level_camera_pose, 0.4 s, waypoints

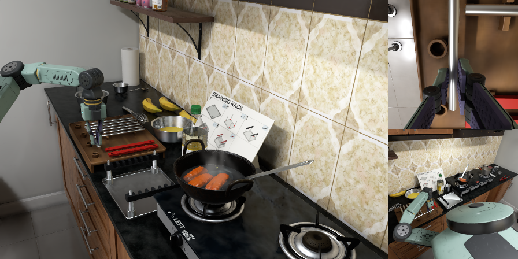R -363 621 1321, 0 100 0, 88 0 48, 11. Base. Camera 699, 1 39 92, 100 -4 0
R409655580500600500588500548011 B500500500

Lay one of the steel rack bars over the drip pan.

R409647580491600501599509508006
